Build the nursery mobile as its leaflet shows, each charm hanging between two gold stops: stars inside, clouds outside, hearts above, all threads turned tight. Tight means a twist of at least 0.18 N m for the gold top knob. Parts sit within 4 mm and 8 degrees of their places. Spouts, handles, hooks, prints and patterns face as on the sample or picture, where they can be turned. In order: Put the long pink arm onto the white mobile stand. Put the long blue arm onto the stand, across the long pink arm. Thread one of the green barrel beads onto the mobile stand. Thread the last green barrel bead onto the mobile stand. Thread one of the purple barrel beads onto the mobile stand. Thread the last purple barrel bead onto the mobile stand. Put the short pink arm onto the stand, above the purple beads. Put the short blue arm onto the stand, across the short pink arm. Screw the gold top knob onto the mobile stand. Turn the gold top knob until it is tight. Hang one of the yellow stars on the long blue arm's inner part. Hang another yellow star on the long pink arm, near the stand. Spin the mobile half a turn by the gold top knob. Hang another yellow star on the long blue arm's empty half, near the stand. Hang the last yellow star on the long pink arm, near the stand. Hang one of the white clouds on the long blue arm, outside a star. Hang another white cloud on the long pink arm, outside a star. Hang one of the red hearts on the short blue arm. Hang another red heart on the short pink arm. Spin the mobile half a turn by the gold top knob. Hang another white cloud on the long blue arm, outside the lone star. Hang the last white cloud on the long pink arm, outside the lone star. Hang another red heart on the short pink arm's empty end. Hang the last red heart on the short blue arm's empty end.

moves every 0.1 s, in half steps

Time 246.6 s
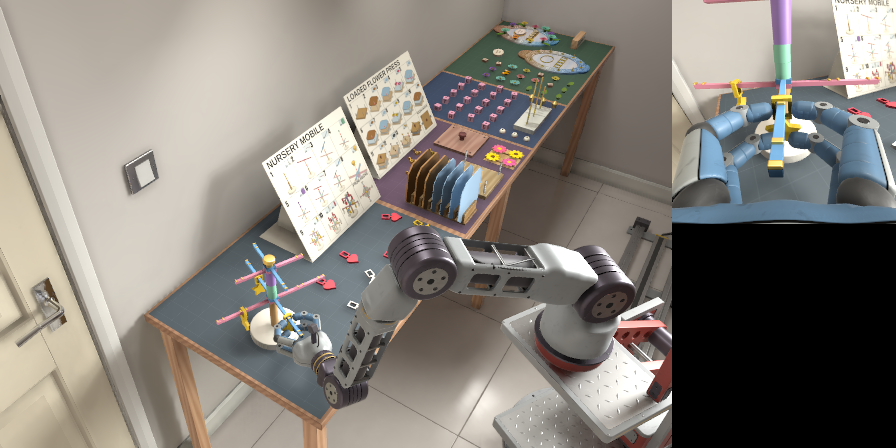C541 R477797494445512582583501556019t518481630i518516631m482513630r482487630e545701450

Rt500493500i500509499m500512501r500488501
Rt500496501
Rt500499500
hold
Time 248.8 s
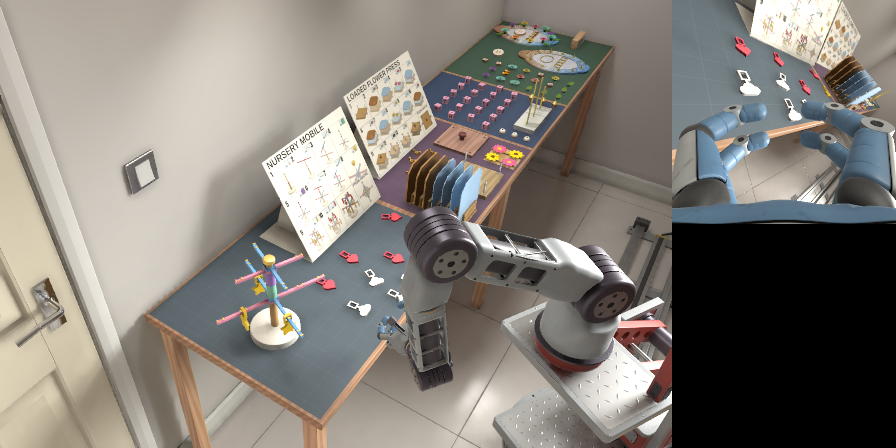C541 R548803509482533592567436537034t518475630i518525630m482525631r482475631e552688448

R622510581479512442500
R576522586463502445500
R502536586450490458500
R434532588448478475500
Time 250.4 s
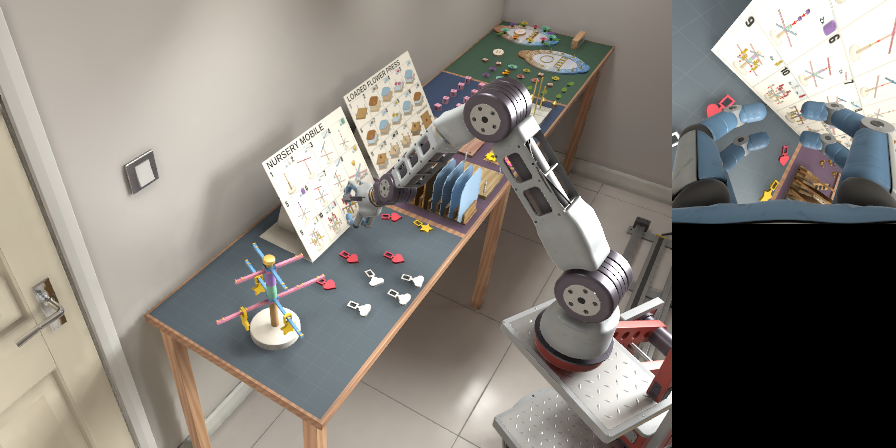C541 R516782589456571555489435575034t518475630i518525630m482525631r482475631e587660519

R531458600512472479500
R540476583510474477500
R547488572508476475500
R554500565504476474500
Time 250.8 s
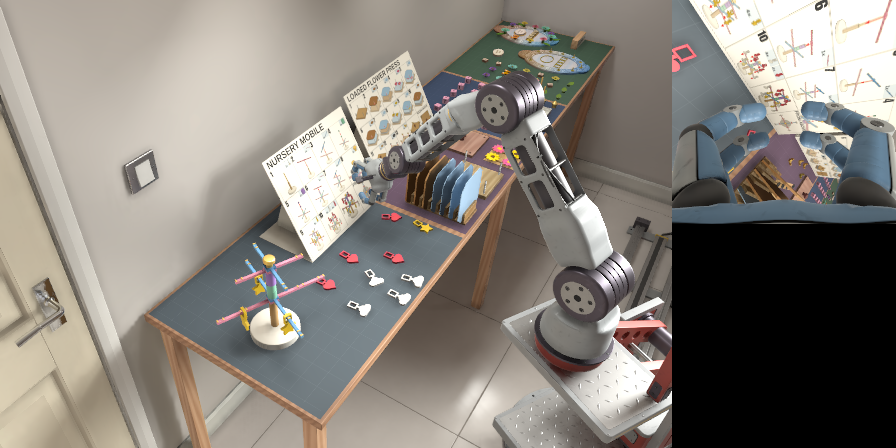C541 R525776609458575552462434565034t518475630i518525630m482525631r482475631e594660527

R559512559501474470500
R573532550497472464500
R582554537490470461500
R588578520484468459500
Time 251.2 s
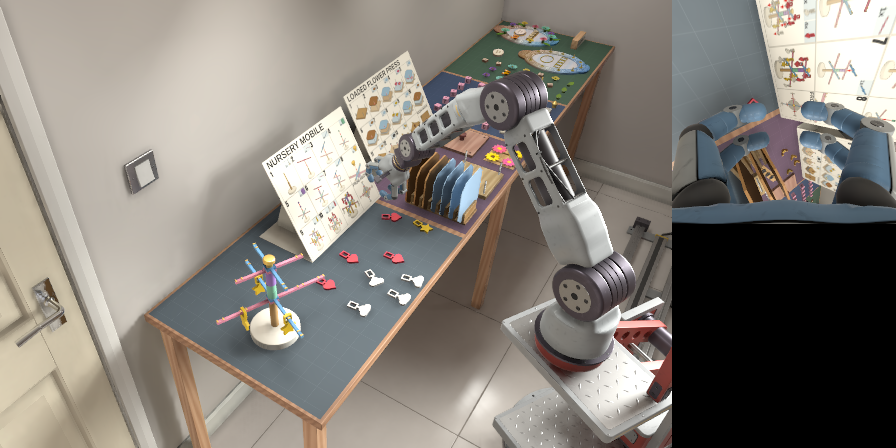C541 R540784618469586541434450556034t518475630i518525630m482525631r482475631e599663535

R589594502478468460500
R591600486472468460500
R592598476470466460500
R590586474469468467500
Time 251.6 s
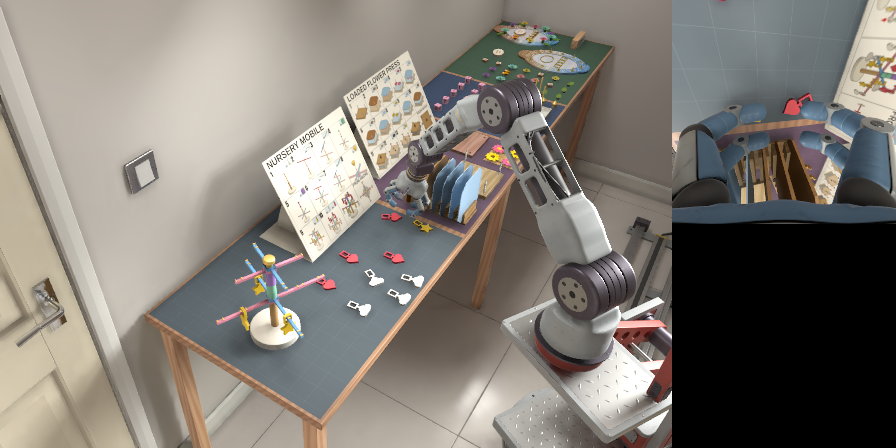C541 R560804614487597518412480544034t518475630i518525630m482525631r482475631e600672545

R582574473471470470500
R568556478476476478500
R551542481480482484500
R535524489487490489500
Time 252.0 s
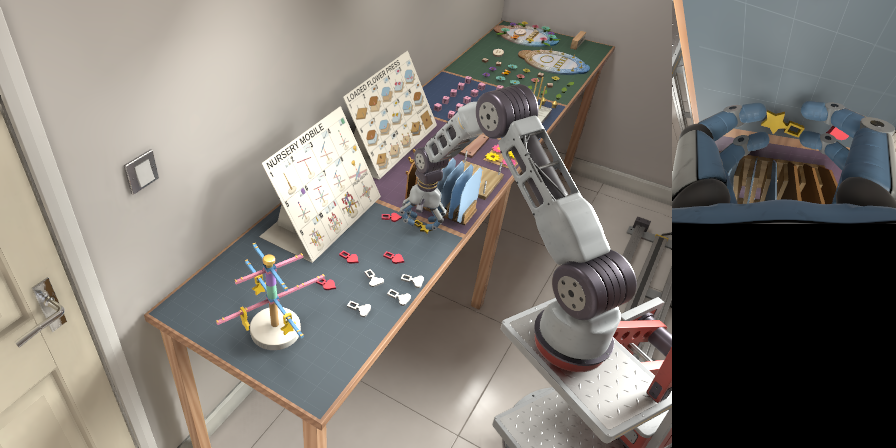C541 R572814610498600502405498532034t518475630i518525630m482525631r482475631e602680552

R516510495493494495500
hold
hold
hold
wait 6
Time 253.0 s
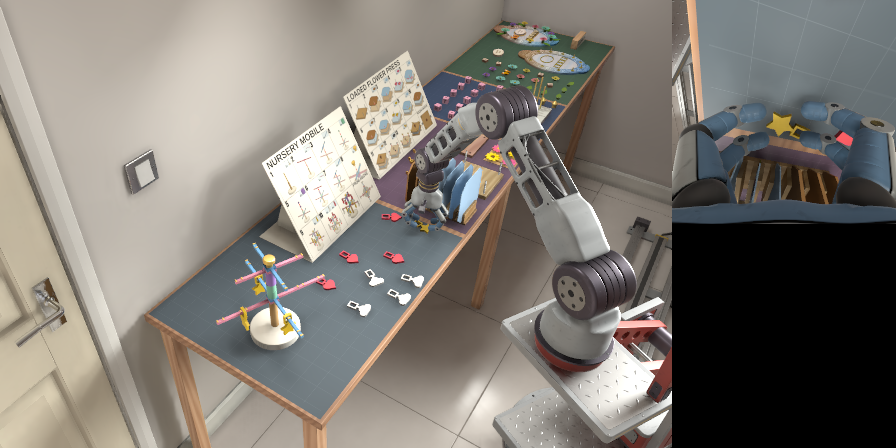C541 R574815609501600499405501530034t518475630i518525630m482525631r482475631e602681553

R502520498500502500500
R504540496
R504550496
R502542500
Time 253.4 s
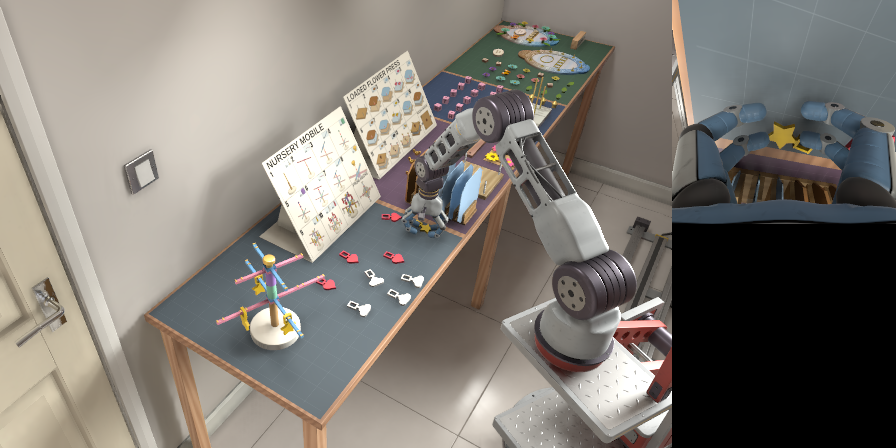C541 R575821609501600499405501531034t518475630i518525630m482525631r482475631e601685555

R500526500
R500512500
Rr500499502
Rr500499503
hold
Rt500505500i500497500m500496500r500501503
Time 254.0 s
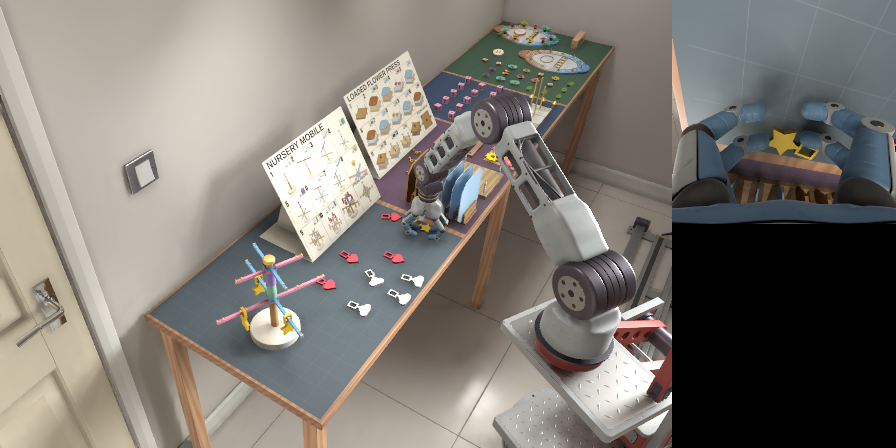C541 R575824609501600500405501531034t518475630i518525630m482525631r482476628e601687556

Ri500493500m500495500r500505502
Ri500495500m500495500r500509502
Rt500502500i500495500m500495500r500508502
Rt500502500i500495500m500499500r500503502
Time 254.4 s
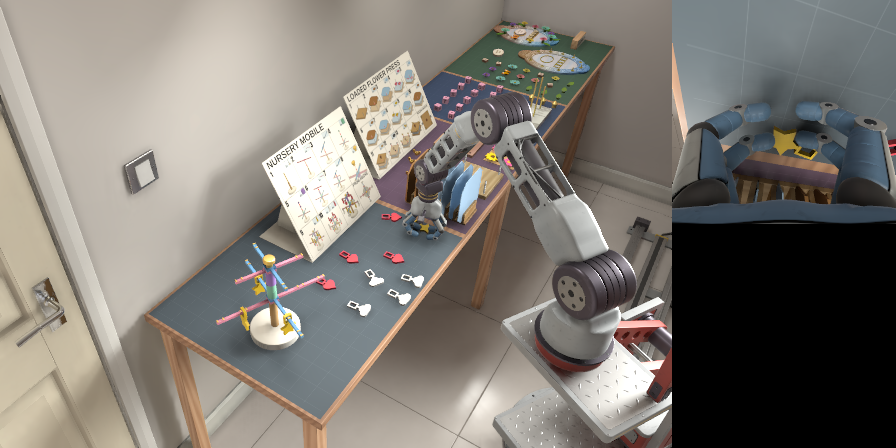C541 R575824609501600500405501531024t518480630i518520630m482521631r482482628e601687556

Rr500502502
Rt500503500m500500499
Rt500504500
Rt500500499i500497499m500496499r500500501
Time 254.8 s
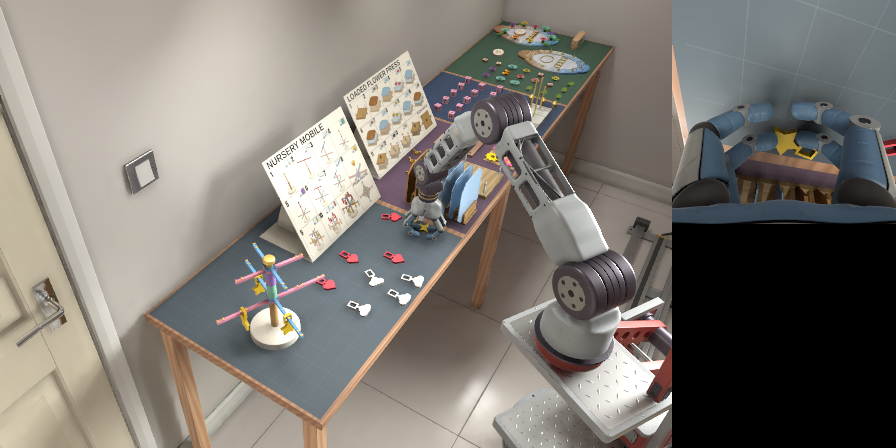C541 R575824609501600500405501531016t518483631i518515630m482521631r482485628e601687556

Rt500500499i500495498m500493498r500502500
hold
Rt500502499i500496498m500493497r500503500
Rm500494498
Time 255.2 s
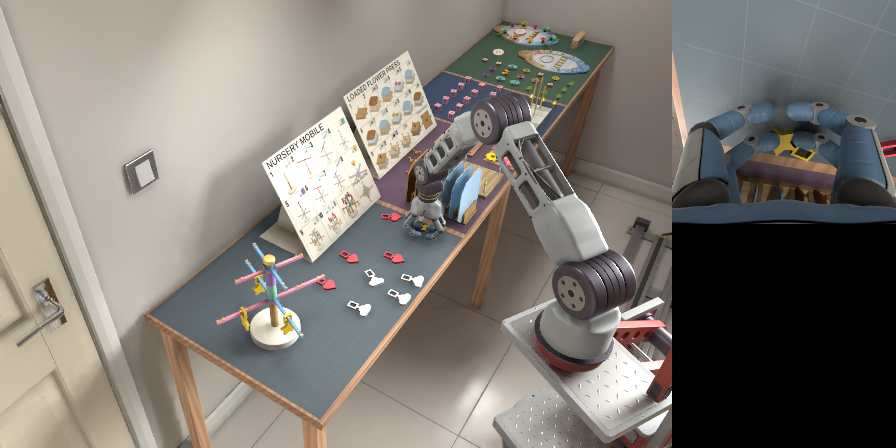C541 R574824609501600500405501531012t518483630i518511629m482518630r482487627e600687556

Rt500502500i500498500r500502502
Rt500502500i500498500m500496499r500502501
Rt500500502i500505503m500500502r500496504
R499498494500498500500r500494504
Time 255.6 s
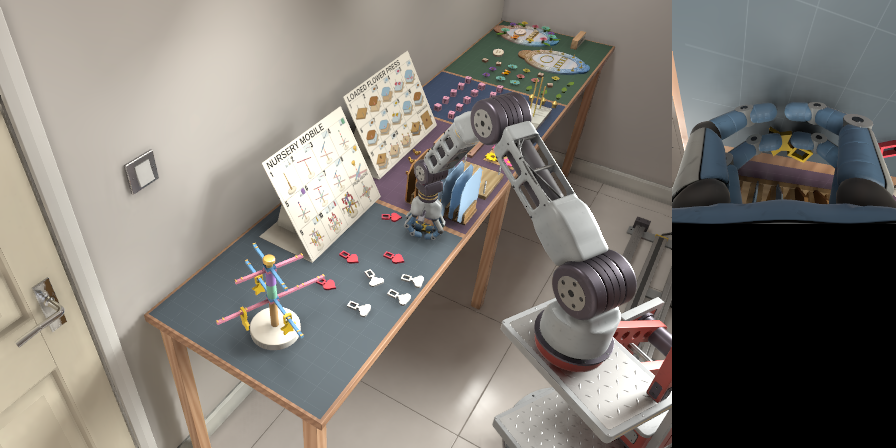C541 R574824609501600500405501531008t518486630i518510629m482515629r482490627e601687556

R497492486500492500500m500500502r500493505
R492490473498480500500r500493505
R486494455498470500500
R484502451500468500500i500501500r500499500
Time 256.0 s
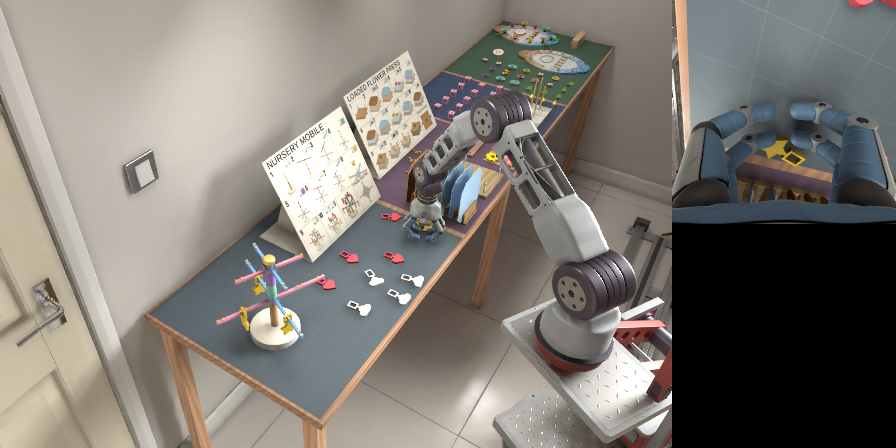C541 R573823604501600499402501519013t518485631i518514631m482515631r482483632e599684554

R487510463500476502500r500502499
R492512481500486500500
R499506492500494500500r500502499
R500502498
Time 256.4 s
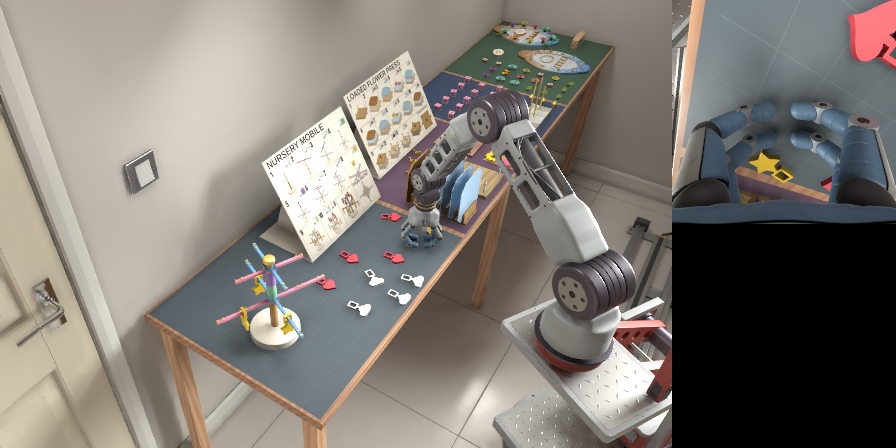C541 R571824598501600500400501507014t518485631i518515631m482515631r482484631e597683552

hold
hold
R500480500t500499500i500502500m500502500r500499500
R500460502500502500500t500495500i500505500m500505500r500495500
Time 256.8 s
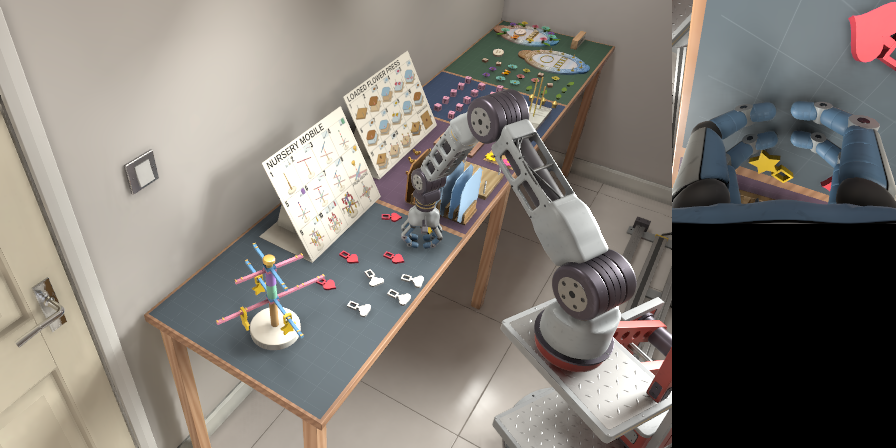C541 R571824598500600499400501507014t518485631i518515631m482515631r482485631e598682552

R507452511500512500500t500492500i500508500m500508500r500492500
R514460521500524500500t500490500i500510500m500510500r500490500
R521474530498534500500t500489500i500511500m500511500r500489500
R523484534500540500500t500489502i500512502m500512502r500488502
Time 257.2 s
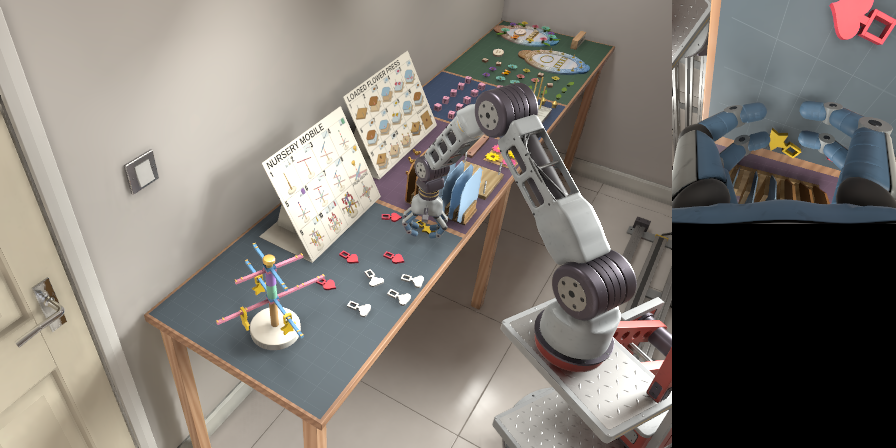C541 R573816601500600500402500518032t518475631i518524631m482524631r482476631e601678550

R525492536500544500500t500489507i500512507m500512507r500488507
R525492538500544500500t500489511i500512511m500512511r500488511
R523494534498538500500
R519494528500532500500
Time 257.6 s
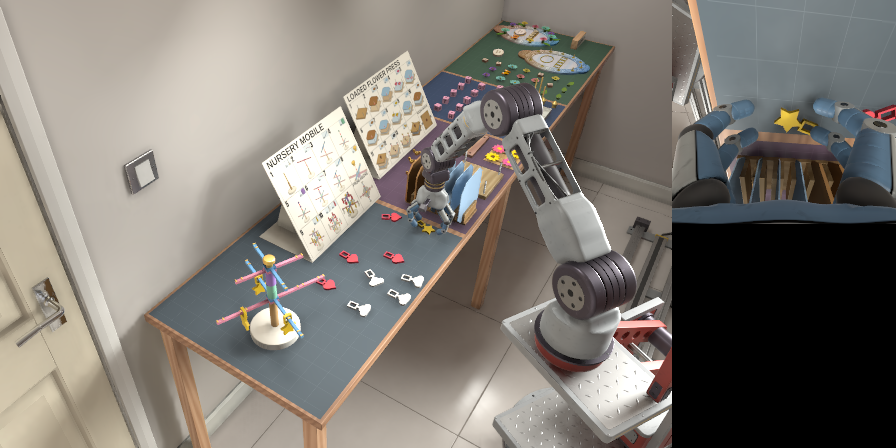C541 R579814609500600499413501549065t518460641i518541641m482541641r482459641e605679553

R511496515500520500500t500498501
Rt501500500
hold
hold
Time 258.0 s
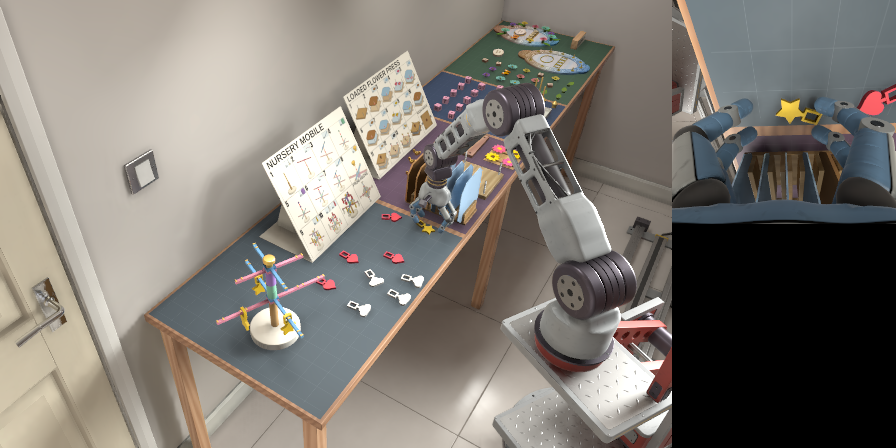C541 R580813611500600499417501556066t519459643i518541642m482541643r482459642e606680554

hold
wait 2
R500514500
R500528500
R502534500
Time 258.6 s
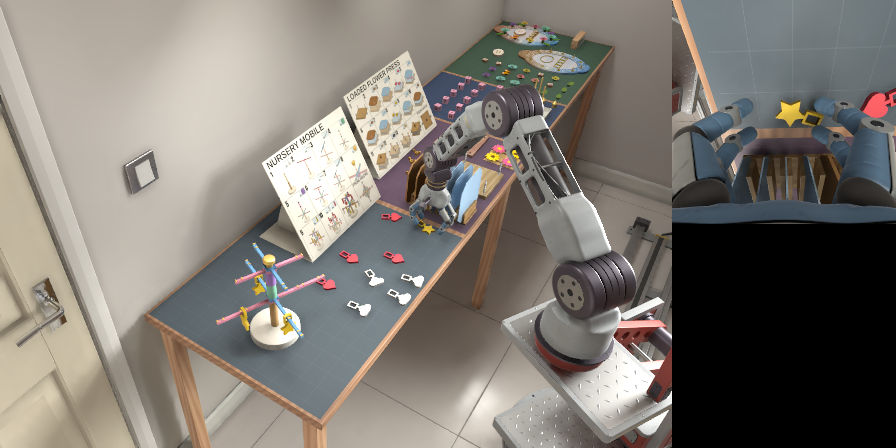C541 R580816611500600499417501556066t519459643i518541642m482541643r482459642e605681555

R502528500502498500500
R500518500
hold
R500500500
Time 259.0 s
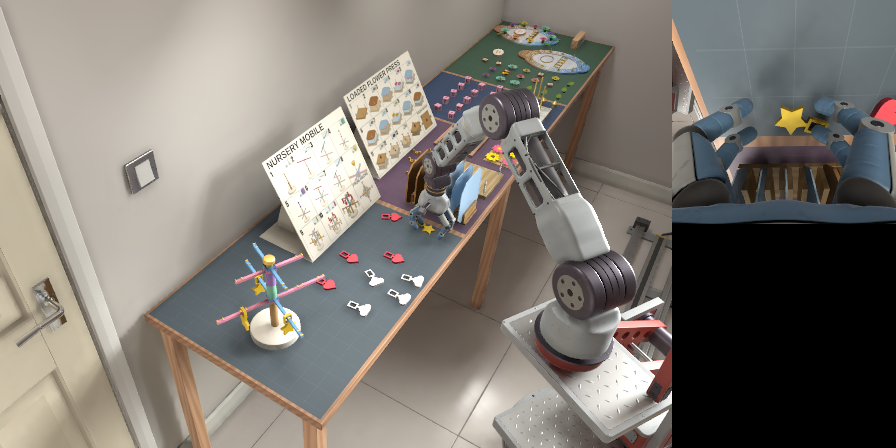C541 R580820611500600499417501555066t519459643i518541642m482541643r482459642e605684556

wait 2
R500502500
R500504500
R500506500
R500506502
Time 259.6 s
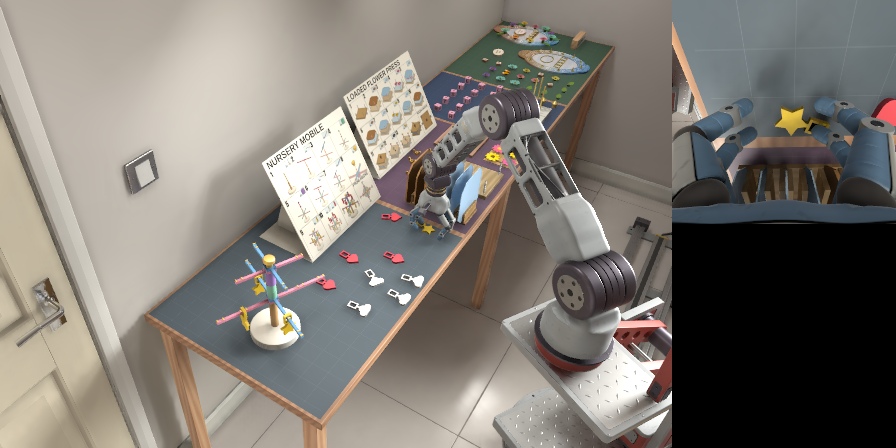C541 R580820611500600500417500555066t519459643i518541642m482541643r482459642e605684557

R500508500
R500508500
R500506500
hold
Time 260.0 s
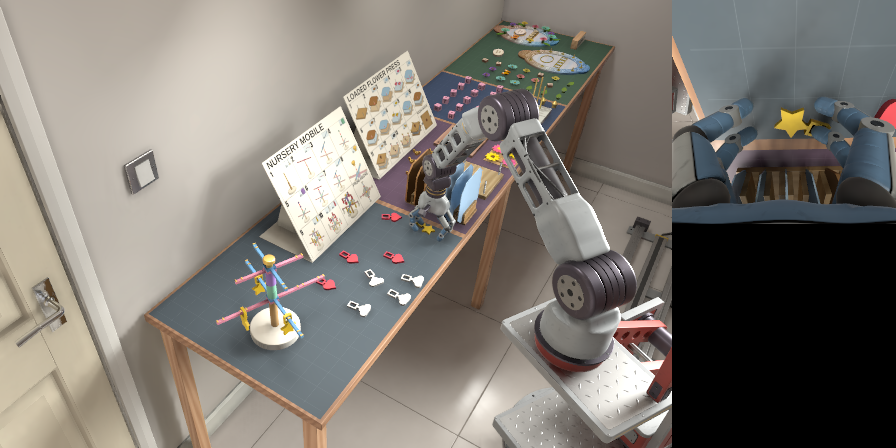C541 R580822611500600500417500555066t519459643i518541642m482541642r482459642e605685557

hold
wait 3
R498502496498502498500
R493502495
R487502491
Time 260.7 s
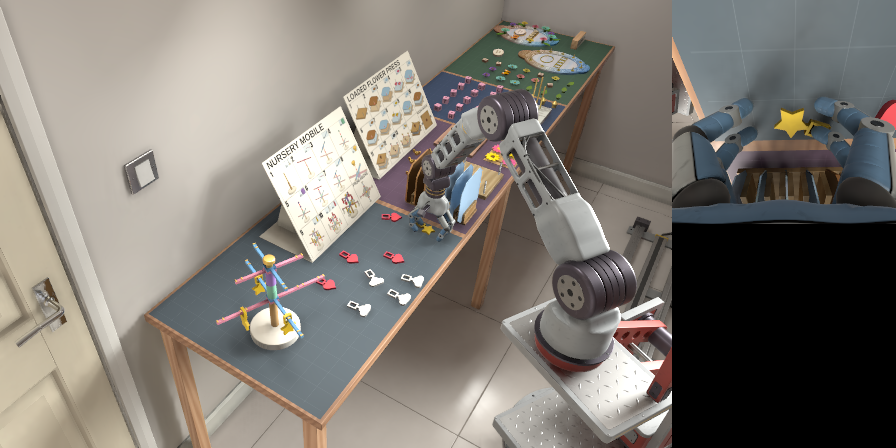C541 R580822611501600499417501556066t519459643i518541642m482541642r482459642e604685557

R483502487
R478502484
R474502482
R472502482
